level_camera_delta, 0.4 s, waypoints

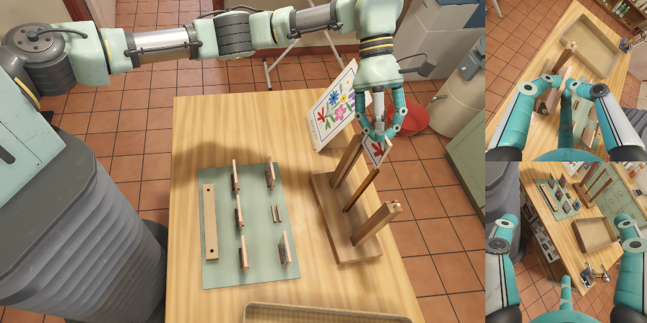R -319 429 -93, 59 55 59, 72 -2 -70, 142, tips 0 -82 147, 71 41 147, -71 41 147. L 279 469 363, 15 69 -71, -41 -61 -68, 2, tips 0 6 146, 12 -8 147, -6 -3 146. Base. Camera 802, 1 84 53, 100 -1 0

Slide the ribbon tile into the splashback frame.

R500500500 L500509498506500502502t500486492i480512487m517510488 B500500500
